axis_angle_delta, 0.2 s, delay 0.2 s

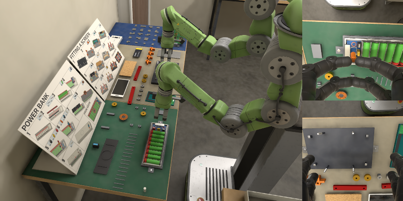R 446 -335 138, 0 0 -100, 0 100 0, 126, tips 18 -74 147, 18 74 147, -18 74 147, -18 -74 147. L 424 61 98, 7 -1 -100, 0 100 -1, 4, tips 19 11 131, 18 -9 131, -18 -6 130, -18 6 130. Base. Camera 359 792 899, 11 -71 -69, -99 -16 1

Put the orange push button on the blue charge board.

right position: 0.0 0.0 0.0; rotation: 0.57 0.82 0.05 0.1
left position: 0.0 -0.1 -0.7; gripper: 0.0; thumb: 0.0 -0.8 -0.5; index: 0.0 1.2 -0.8; middle: 0.0 0.9 -0.5; ring: 0.0 -0.9 -0.5
